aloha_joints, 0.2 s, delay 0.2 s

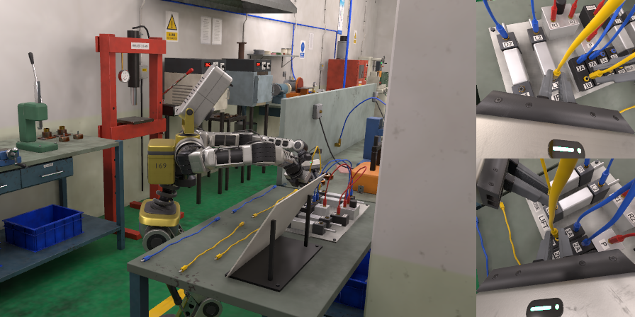R joints 106 32 -114 99 72 -34 42, 563 -37 95, 55 45 -71, 63 -77 0, 13. L joints 86 22 -86 60 109 -53 -36, 633 25 93, 29 -63 -72, -91 -41 0, 13. Torso joints 355. Base. Camera 10 -1972 672, 12 97 -22, 99 -12 4
[1.506, 0.385, -1.498, 1.047, 1.910, -0.922, -0.624, 0.12, 1.849, 0.566, -1.989, 1.730, 1.256, -0.594, 0.726, 0.12, 0.355, 0.000, 0.000, 0.000]

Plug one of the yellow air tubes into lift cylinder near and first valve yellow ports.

[1.503, 0.368, -1.510, 1.029, 1.894, -0.932, -0.614, 0.00, 1.828, 0.567, -1.992, 1.736, 1.216, -0.587, 0.753, 0.00, 0.355, 0.000, 0.000, 0.000]
